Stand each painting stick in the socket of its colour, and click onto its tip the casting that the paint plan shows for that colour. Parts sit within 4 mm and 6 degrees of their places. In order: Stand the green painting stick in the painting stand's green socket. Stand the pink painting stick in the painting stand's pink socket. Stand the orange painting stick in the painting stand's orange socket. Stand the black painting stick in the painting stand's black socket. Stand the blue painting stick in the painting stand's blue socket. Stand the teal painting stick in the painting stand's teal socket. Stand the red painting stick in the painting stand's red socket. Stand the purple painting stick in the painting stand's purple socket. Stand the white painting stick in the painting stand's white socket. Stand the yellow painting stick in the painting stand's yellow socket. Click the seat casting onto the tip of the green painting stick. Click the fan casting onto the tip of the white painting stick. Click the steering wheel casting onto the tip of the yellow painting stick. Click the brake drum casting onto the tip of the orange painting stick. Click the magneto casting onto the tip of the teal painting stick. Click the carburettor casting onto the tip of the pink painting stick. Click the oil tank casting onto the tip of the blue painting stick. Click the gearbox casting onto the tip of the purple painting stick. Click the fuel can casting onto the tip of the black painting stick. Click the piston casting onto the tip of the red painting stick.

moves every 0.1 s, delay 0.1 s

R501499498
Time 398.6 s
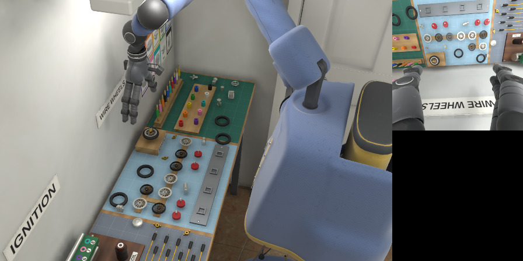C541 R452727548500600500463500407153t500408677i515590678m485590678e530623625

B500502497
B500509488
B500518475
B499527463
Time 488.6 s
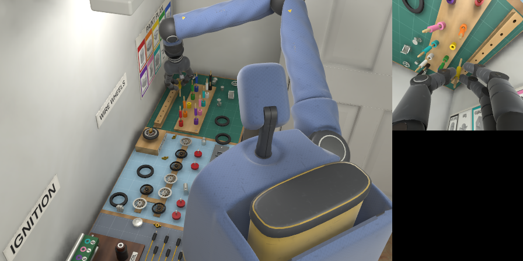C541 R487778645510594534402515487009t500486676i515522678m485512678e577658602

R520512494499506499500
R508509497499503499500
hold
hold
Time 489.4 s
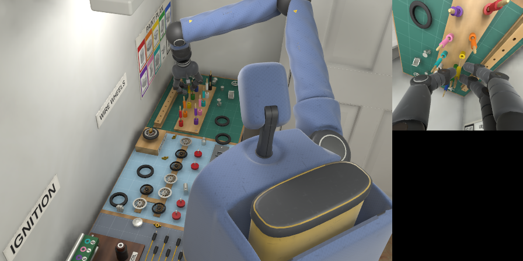C541 R491781644511594532402515491009t500486676i515522678m485512678e580659603

R500499499
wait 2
R500501497
R499503496
R499503496
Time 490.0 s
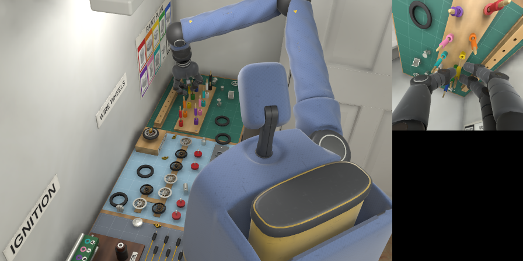C541 R491782644511594532402515491009t500486676i515522678m485512678e580660603

R499502497
R500502498
R500502499
R500503499
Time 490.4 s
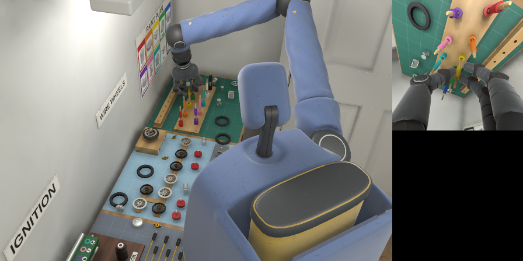C541 R491784643511594532402515491009t500486676i515522678m485512678e579661604

R500503499
hold
hold
R499498498
hold
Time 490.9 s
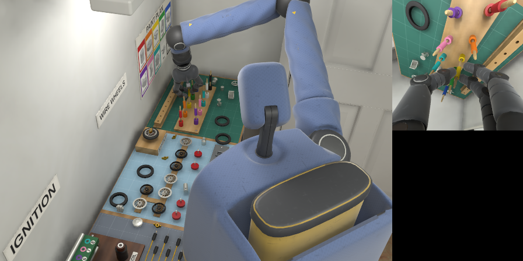C541 R491785643511594532402515491009t500486676i515522678m485512678e579662604

hold
hold
R500503499
R500508499
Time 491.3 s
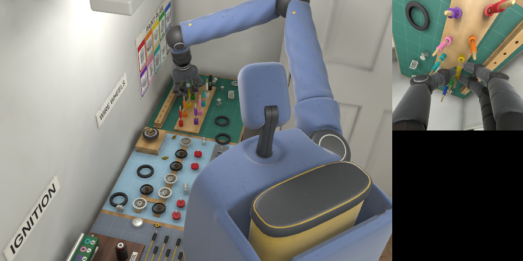C541 R491786643511594532402515491009t500486676i515522678m485512678e579662604

R500510499
R499508499
R499505498
hold
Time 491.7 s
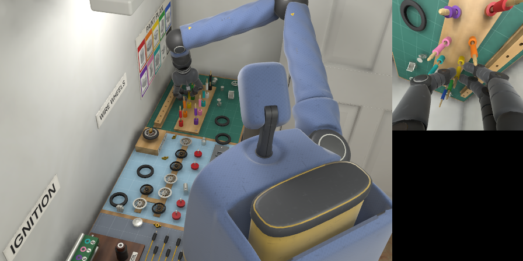C541 R491790643512594532402515491009t500486676i515522678m485512678e578665605

hold
hold
Rt500500501m500500501
Rt500500501m500500501
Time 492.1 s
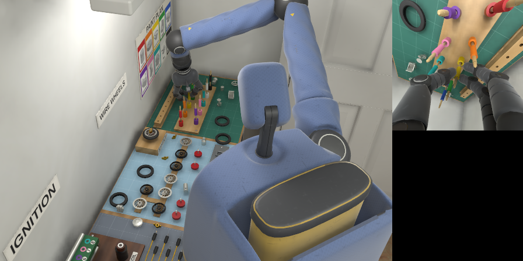C541 R491790643511594532402515491009t500486676i515522678m485513678e579665606

Rt500499500i500501500m500501500
Rt500498499i500503500m500501499
Rt500497499i500504500m500503499
R500498499t500496500i500505500m500504500
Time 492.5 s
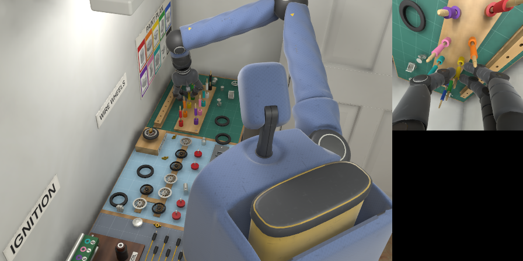C541 R491790643511594532402515491015t500483676i515525678m485515678e579665606

Rt500495500i500501500m500506500
R500496499t500495500i500498500m500505500e500498499
R499484499i500495500m500504500e502492496
R500470499i500496500e506487494
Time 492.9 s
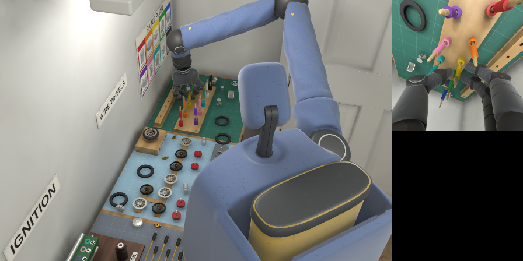C541 R491786643511594532402515491022t500478676i515523678m485521678e579663604

R505461500499501501500e512482492
R512460503496502502500e515472486
R523474508491505504500e527483491
R531490512487508506500e539505502
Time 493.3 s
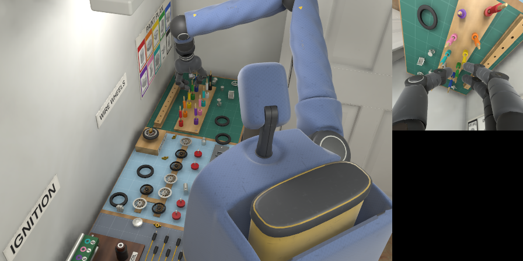C541 R496773645509596526401511494022t500477676i515522678m485521678e587653600

R538502515485510507500e545519509
R538504515486510507500
R532503511488508505500
R523501507491505504500
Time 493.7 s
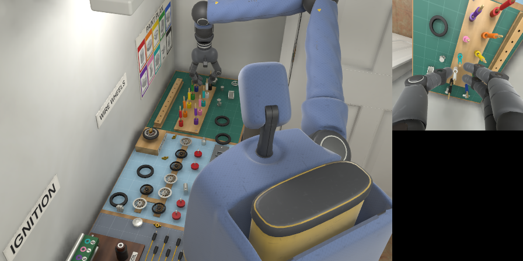C541 R511775651502600505400502506022t500477676i515522678m485521678e606660603

R511500503495503502500
hold
hold
hold
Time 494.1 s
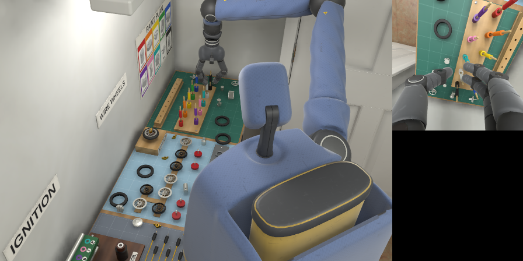C541 R514775652500600500400500508022t500477676i515521678m485521678e609662603

hold
Rt500499500i500501500m500501500
Rt500490504i500510503m500510503
Rt500473507i500531506m500531506
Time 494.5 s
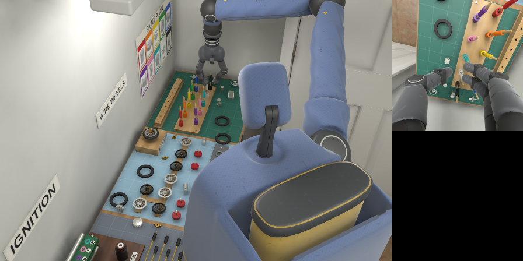C541 R514775652500600500400500508027t500475677i515524679m485524679e609662603

Rt500447504i500548504m500548504
Rt500443497i500557497m500557497
Rt500458493i500541494m500541494
Rt500480494
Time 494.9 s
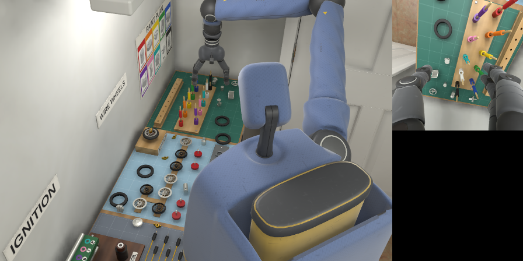C541 R514775652500600500400500508146t500415679i515583681m485583681e609662603

hold
hold
R500489498t500503500i500497500m500497500
R500480499t500512500i500489500m500489500
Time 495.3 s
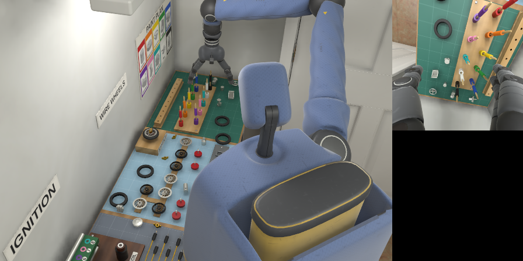C541 R514774652500600500400500508153t500409677i515589679m485589679e609661603

R500471499t500512500i500489500m500489500e498487494
R499467498t500510499i500490499m500490499e497484492
R499462498t500507499i500490499m500490499e497484492
R502463500t500506500i500490500m500490500e498486492
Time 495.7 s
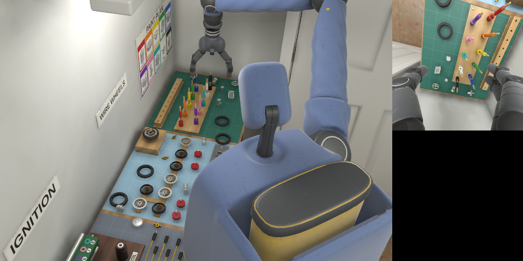C541 R514760652500600500400500508129t500424677i515574678m485574678e609654599

R505471502t500506500i500489500m500489500
R508485504t500506500i500488500m500488500
R513508508t500507500i500489500m500489500
R518529511t500508500i500489500m500489500
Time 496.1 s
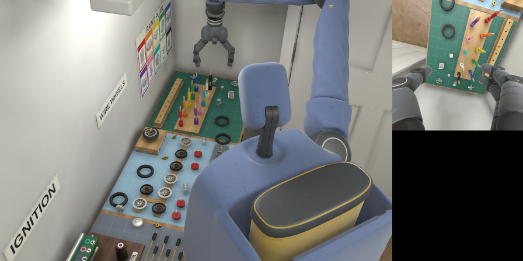C541 R519757655500600500400500508105t500432677i515559678m485559678e611652598

R522540512t500508500i500488500m500488500e513522510
R522540511t500508500i500488499m500488499e513522509
R521539510t500509500i500488493m500488493e513524509
R521539511t500509500i500488487m500488487e512525509
